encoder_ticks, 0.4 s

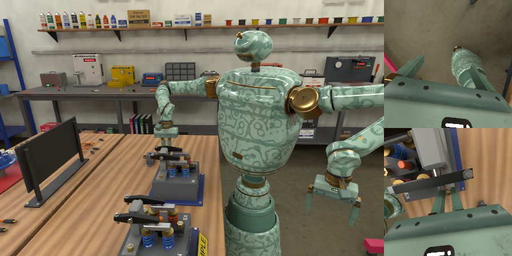R joints 82 72 -92 132 -131 83 -7, 370 -264 155, 15 15 -98, 70 -71 0, 16. L joints 41 111 -70 139 94 -64 70, 223 431 136, 0 0 -100, 30 -95 1, 110. Torso joints 358. Base. Camera 946 608 661, -61 -71 -35, -76 65 -1
2979,2872,1005,3553,562,2990,1971,16,2510,3313,1251,3625,3113,1317,2843,110,358,0,0,2048

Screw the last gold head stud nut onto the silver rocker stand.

2970,2858,998,3551,543,2992,1985,0,2510,3314,1251,3625,3113,1317,2844,110,358,0,0,2048
